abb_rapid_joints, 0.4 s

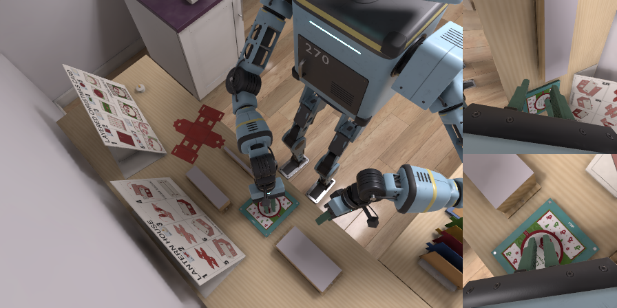R joints 58 -3 -70 65 -135 65 1, 480 129 842, 21 37 -91, 87 -50 0, 14. L joints 26 64 -39 129 40 -65 -53, 395 288 922, 50 -16 -85, 81 -26 53, 40. Torso joints 514. Camera 705 331 1974, -22 -36 -91, -73 68 -10
T_ROB_R: MoveAbsJ [58.5,-3.2,-69.9,65.1,-135.4,64.9,1.0], vmax, fine, tool0;
T_ROB_R: g_MoveTo 13.6;
T_ROB_L: MoveAbsJ [25.5,64.4,-38.8,128.9,40.2,-65.0,-52.9], vmax, fine, tool0;
T_ROB_L: g_MoveTo 40.0;
Set_torso [513.9];

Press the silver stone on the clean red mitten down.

T_ROB_R: MoveAbsJ [58.0,-3.7,-70.3,63.7,-135.6,63.7,0.6], vmax, fine, tool0;
T_ROB_L: MoveAbsJ [25.5,64.4,-38.8,128.8,40.3,-65.0,-52.9], vmax, fine, tool0;
